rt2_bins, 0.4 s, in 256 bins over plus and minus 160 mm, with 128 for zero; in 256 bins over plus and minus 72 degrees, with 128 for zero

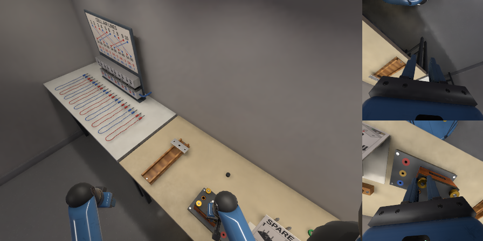R 268 -178 928, 0 0 -100, 26 97 0, 24. L 360 274 1001, 18 -3 -98, 11 99 -1, 34. Base. Camera 108 -9 1765, 67 -7 -74, -11 -99 0

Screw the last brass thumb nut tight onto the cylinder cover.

0 128 128 128 128 128 128 164 128 128 128 128 128 128 162 128 128 128
